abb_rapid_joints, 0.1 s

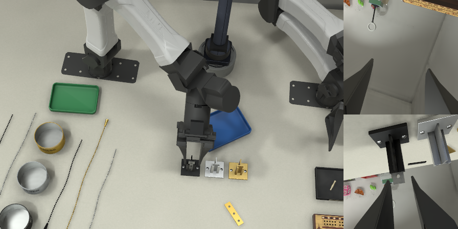R joints 61 2 124 20 132 45, 312 -28 69, 78 4 -62, -5 100 0, 30. L joints -41 -87 168 24 42 -7, 264 314 127, 98 -14 -17, 13 99 -7, 75. Camera 808 -38 1310, -44 -4 -90, -13 99 2
T_ROB_R: MoveAbsJ [61.1,2.3,124.2,20.1,131.5,44.9], vmax, fine, tool0;
T_ROB_R: g_MoveTo 30.0;
T_ROB_L: MoveAbsJ [-40.5,-87.2,167.9,23.5,42.4,-6.7], vmax, fine, tool0;
T_ROB_L: g_MoveTo 75.0;

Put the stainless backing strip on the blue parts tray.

T_ROB_R: MoveAbsJ [61.0,2.4,124.2,19.5,131.2,44.6], vmax, fine, tool0;
